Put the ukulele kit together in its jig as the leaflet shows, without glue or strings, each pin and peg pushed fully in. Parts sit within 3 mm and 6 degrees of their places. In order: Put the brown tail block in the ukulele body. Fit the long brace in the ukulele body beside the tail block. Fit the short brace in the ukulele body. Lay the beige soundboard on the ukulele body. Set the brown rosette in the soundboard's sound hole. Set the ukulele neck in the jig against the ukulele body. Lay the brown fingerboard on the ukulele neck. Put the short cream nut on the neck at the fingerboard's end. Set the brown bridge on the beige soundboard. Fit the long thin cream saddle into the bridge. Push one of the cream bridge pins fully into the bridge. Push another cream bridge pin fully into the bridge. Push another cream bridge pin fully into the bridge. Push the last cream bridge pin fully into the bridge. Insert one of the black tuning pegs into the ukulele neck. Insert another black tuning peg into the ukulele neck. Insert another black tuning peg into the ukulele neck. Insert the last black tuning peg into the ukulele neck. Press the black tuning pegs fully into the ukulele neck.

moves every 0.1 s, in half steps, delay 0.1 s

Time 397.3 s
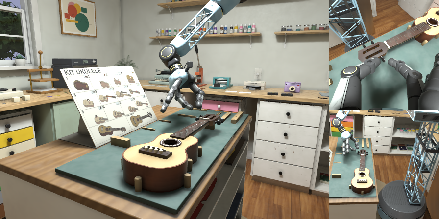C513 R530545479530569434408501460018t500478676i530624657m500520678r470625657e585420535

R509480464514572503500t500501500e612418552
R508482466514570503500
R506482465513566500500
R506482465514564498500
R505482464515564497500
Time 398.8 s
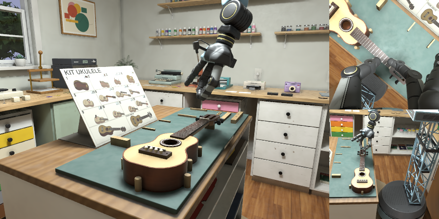C513 R534528450463593495489501599016t500479676i530625657m500519678r470625657e567364511

R498482454501574480500e449468416
R497482453498574481500e462470429
R497486467498554486500
R496496482499526493500
R496502496499506497500
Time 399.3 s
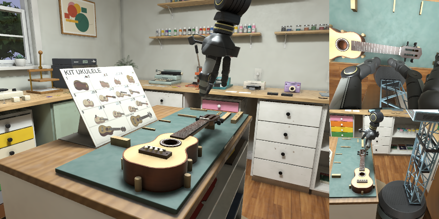C513 R535524441479597512545499589016t500479676i530625657m500519678r470625657e555358492

hold
R496504503m500499500
R512520511505500507500t500502500i500499501m500496499r500499501
R533540523513502518500t500500501i500501500m500499500r500499500
R552556531517504529500t500501500r500499500e469596522
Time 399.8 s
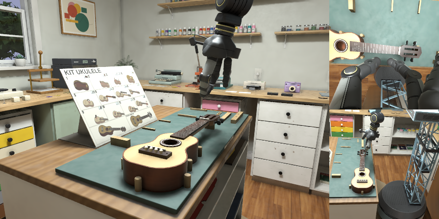C513 R537526442477596514546498589014t500480676i530624657m500517678r470625657e555359492

R557562533519504534500r500501500e445608481
R559566530520504535500i500499501e423618443
R557564529521504533500e419634421
R553558529520504531500e423640405
R548554529519504530500e429642392
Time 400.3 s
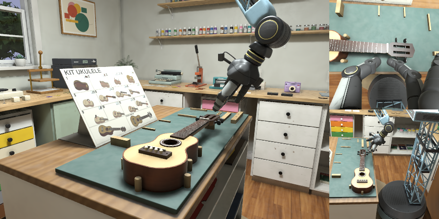C513 R551540451453583529549497587014t500480676i530624657m500517678r470625657e542386488

R546554528518504527500e439648386
R544556529518504527500e454656383
R541556530519504525500e472662383
R537554530519504525500e483652388
R518548527515504519500e493616407
